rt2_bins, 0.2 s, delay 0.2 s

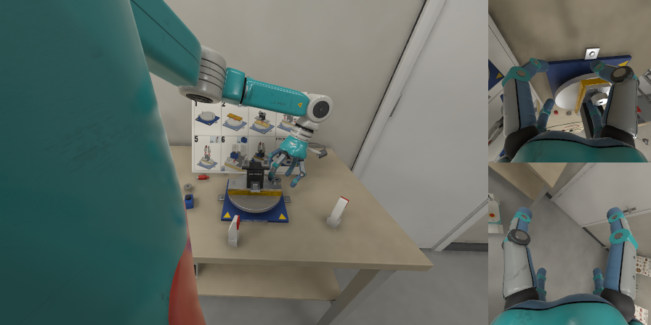R 329 -370 432, 57 50 -66, 73 -67 13, 126, tips 0 -73 123, 72 0 123, 0 72 123, -72 0 123. L 426 372 59, -36 4 -93, 20 -97 -12, 82, tips 0 47 123, 47 0 123, 0 -48 123, -51 0 123. Base. Head 60 33. Camera 120 77 370, 42 72 -54, 86 -51 0

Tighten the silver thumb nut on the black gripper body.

0 128 128 128 128 128 128 0 128 128 128 128 128 128 128 128 128 128 128 128 128 113 128 128 128 128 90 128 128 128 128 128 128 128 128 128 128 128 128 128 128 128 128 128
